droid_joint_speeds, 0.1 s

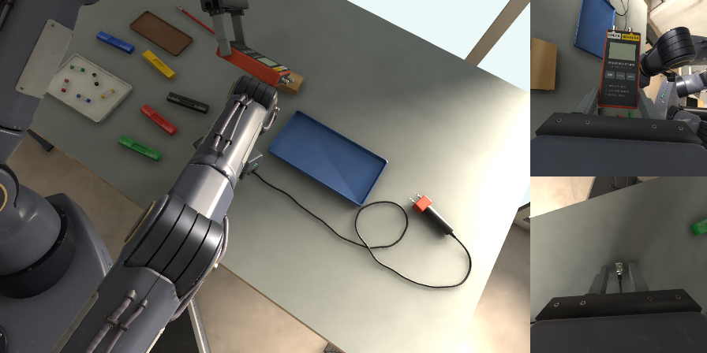R joints -39 90 10 37 -16 90 26, 420 195 815, -36 -17 -92, -42 91 0, 36. L joints 28 52 -17 46 34 106 103, 518 396 966, -7 -78 -63, -60 -47 65, 65. Torso joints 508. Camera 372 -129 1572, 17 36 -92, 94 -33 4

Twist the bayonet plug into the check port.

[0.00, 0.00, 0.00, 0.00, 0.00, 0.00, 0.00, 1.00, 0.00, 0.00, 0.00, 0.00, 0.00, 0.00, 0.00, 0.50, 0.000]
